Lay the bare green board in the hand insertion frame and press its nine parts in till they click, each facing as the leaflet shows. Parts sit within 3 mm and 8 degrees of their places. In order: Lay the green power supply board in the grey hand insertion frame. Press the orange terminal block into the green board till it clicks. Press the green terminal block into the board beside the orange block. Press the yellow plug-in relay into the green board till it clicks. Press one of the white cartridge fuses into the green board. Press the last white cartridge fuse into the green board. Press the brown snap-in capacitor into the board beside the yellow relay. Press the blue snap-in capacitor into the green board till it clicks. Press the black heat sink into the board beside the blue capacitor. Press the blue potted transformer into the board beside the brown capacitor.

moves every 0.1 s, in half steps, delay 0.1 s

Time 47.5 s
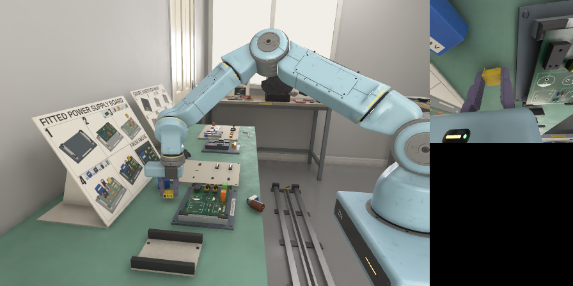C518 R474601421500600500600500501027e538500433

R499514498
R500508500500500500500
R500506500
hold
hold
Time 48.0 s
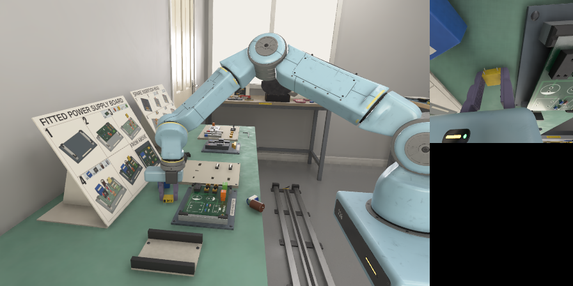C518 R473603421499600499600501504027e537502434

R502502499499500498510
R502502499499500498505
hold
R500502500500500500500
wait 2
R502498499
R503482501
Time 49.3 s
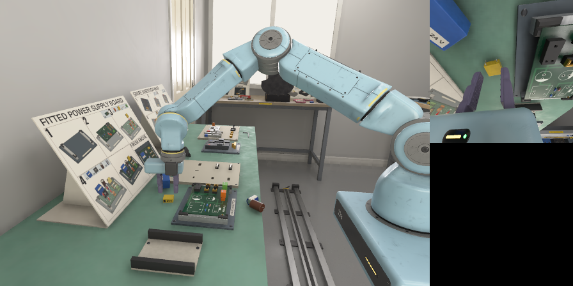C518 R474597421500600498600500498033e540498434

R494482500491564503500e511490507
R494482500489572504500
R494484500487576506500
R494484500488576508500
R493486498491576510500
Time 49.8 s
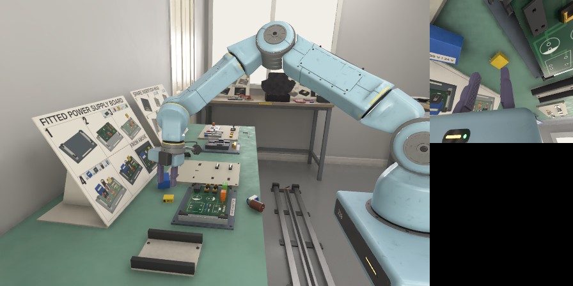C518 R472592421493599490582500442037e543495435

R491488499491576511500
R493492498494576513500
R494496500496576512500
R493500498496578514500
R494506500498578513500
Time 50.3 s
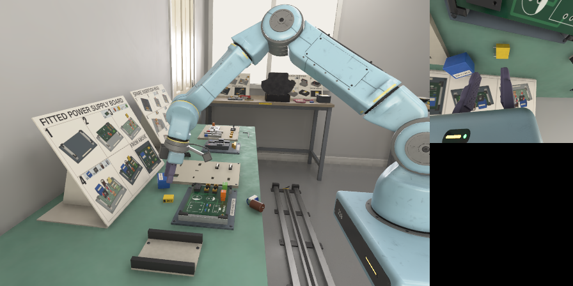C518 R470589421477597494524500403037e544486427

R494508500500578513500
R493506498502574512500
R493508498506574513500
R493506498508572510500
R491508499508572510500
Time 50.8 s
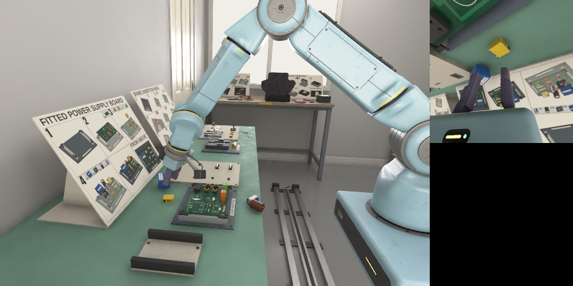C518 R469591421468593516455500411037e536481402

R492508501510572509500
R493508498511572507500
R493510498513576506500e468556401
R494510500512570504500e471560423
R494510500511562502500e475560441
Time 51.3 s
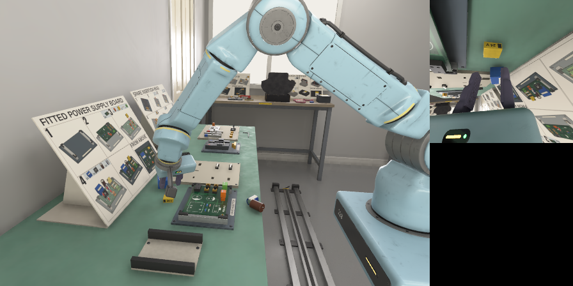C518 R467593421481589542409500459037e527490372

R495508498509546501500
R498508501504528501500
R501506502503516501500
hold
hold
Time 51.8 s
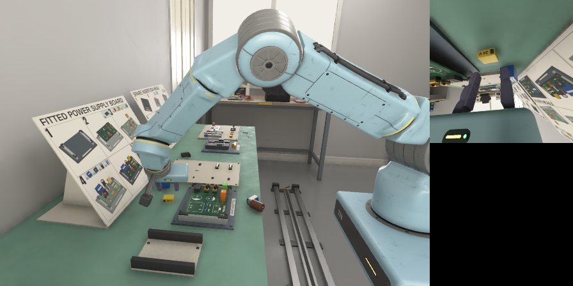C518 R466595421498585552400500496037e522501362

R500500500
hold
R500510500
R503524501
R503530503
R503526501
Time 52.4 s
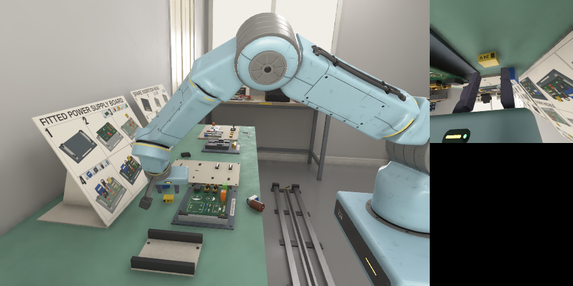C518 R466598421498585553400500496037e522503362

R502520499
R504516499
hold
R502502499500500500463
hold
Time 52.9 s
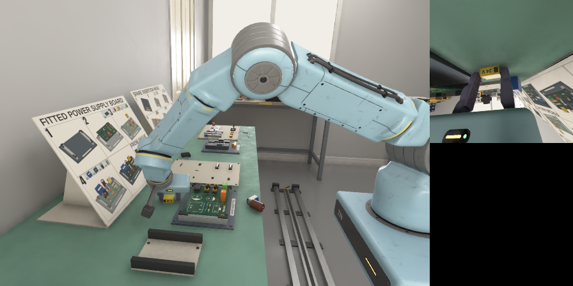C518 R467603421498585553400500496037e520506362

hold
hold
hold
hold
hold
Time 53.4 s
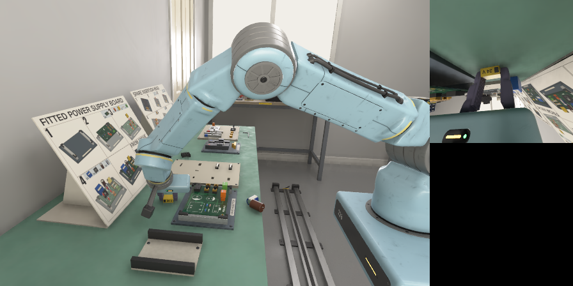C518 R467603421498585553400500496027e520506362

R500488500
R500472500
R503466501496496499500
R507472502489490498500
R512480504477480495500
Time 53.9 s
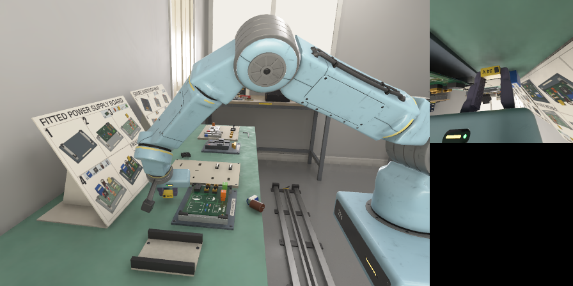C518 R467598421498586552400500495027e522502363

R520482502464468493500
R524484502457462492500
R527484504453458487500
R526486502452456483500
R527484504450454477500
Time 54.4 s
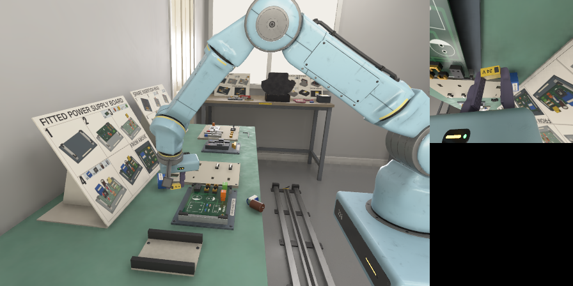C518 R472594421494598520406501466027e530486389

R530484502450450471500
R530484502453450468500
R528486501459452466500
R526488502464454462500
R526492502467456460500
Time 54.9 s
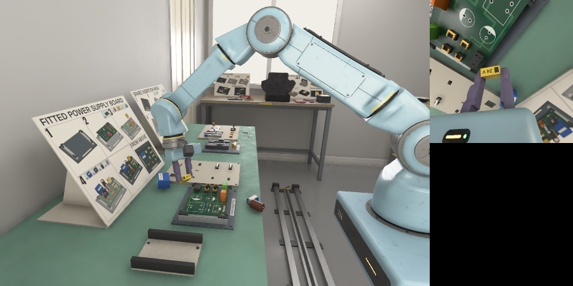C518 R480589422520596480430500429027e533491415

R526494502471458459500
R526496502477458457500
R526500502481458458500
R525504500485460456500
R524508502488462458500
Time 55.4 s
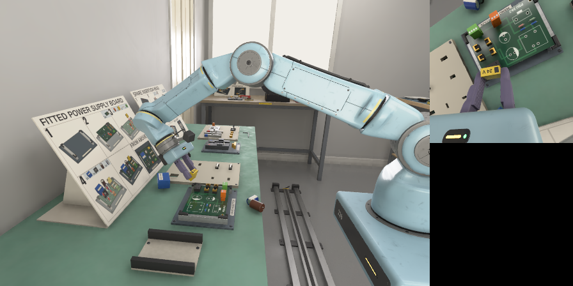C518 R487587423562574475463500407027e525510417

R517512500492468465500
R513512500496478476500
R508508499497488486500
hold
hold
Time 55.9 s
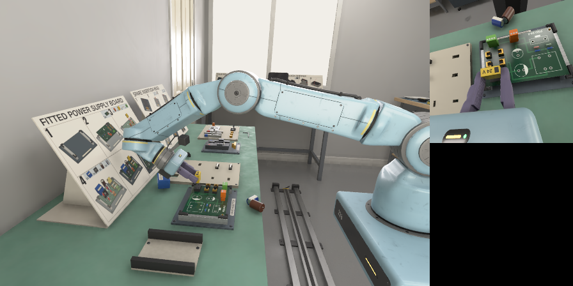C518 R491589423584553488486499401027e518524410

R500502500
R500508500
R500514500
R501514502
R500510500
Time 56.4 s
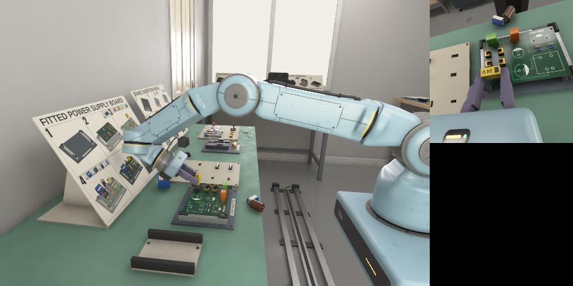C518 R491591423584553488487499401027e517525410

R500508500
R500512500
R500512500
R500516500
R500518500
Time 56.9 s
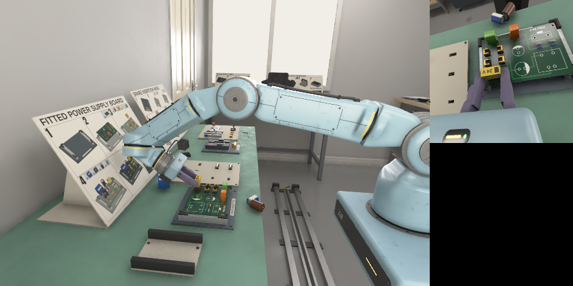C518 R491592423584553488486500401027e517527410

R501520502
hold
hold
R500520500
R501524502
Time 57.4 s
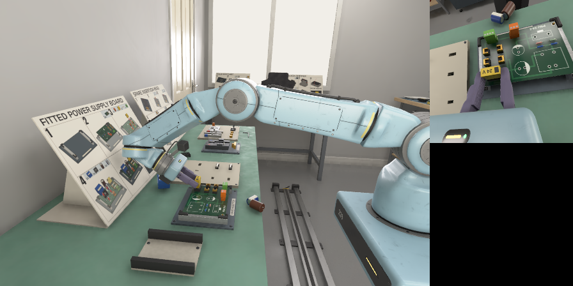C518 R491593423584552488486500401027e517528410

R501522502
R501524502
hold
hold
R500512500500500500500
R500500500500500500510
